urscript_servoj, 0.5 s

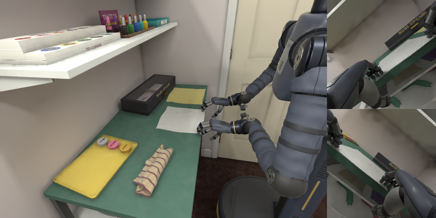R joints 0 50 -59 116 -60 -40 98, 411 -147 450, 55 18 -82, 77 26 58, 63, tips 15 8 124, 22 86 126, 4 86 125, -13 86 122, -28 88 109. L joints 1 25 -72 111 -64 -79 89, 375 62 450, 58 6 -81, -81 -9 -58, 63, tips 15 -8 124, 21 -86 126, 3 -87 125, -13 -85 121, -26 -82 111. Torso joints 729. Base. Camera 230 784 1021, 40 -77 -50, -90 -44 -6
servoj([-0.0076, 0.8812, -1.0235, 2.0177, -1.0494, -0.6997, 1.7154]) # right
rq_move(88) # right
set_thumb([0.015, 0.008, 0.124]) # right
set_index([0.022, 0.086, 0.126]) # right
set_middle([0.004, 0.086, 0.125]) # right
set_ring([-0.013, 0.086, 0.122]) # right
set_little([-0.028, 0.088, 0.109]) # right
servoj([0.0214, 0.4422, -1.2557, 1.9355, -1.1194, -1.3771, 1.5617]) # left
rq_move(88) # left
set_thumb([0.015, -0.008, 0.124]) # left
set_index([0.021, -0.086, 0.126]) # left
set_middle([0.003, -0.087, 0.125]) # left
set_ring([-0.013, -0.085, 0.121]) # left
set_little([-0.026, -0.082, 0.111]) # left
set_torso([0.729])
set_base([0.000, 0.000, 0.0000])

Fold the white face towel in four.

servoj([-0.0408, 0.8965, -1.0221, 2.0329, -1.0780, -0.7081, 1.7378]) # right
rq_move(130) # right
set_thumb([0.015, 0.009, 0.125]) # right
set_index([0.020, 0.080, 0.125]) # right
set_middle([0.005, 0.079, 0.124]) # right
servoj([-0.0055, 0.4383, -1.2717, 1.9413, -1.1386, -1.3915, 1.5637]) # left
rq_move(128) # left
set_index([0.021, -0.081, 0.126]) # left
set_middle([0.004, -0.074, 0.123]) # left
set_ring([-0.013, -0.086, 0.121]) # left
set_little([-0.027, -0.085, 0.110]) # left
set_base([0.000, 0.000, -0.0002])
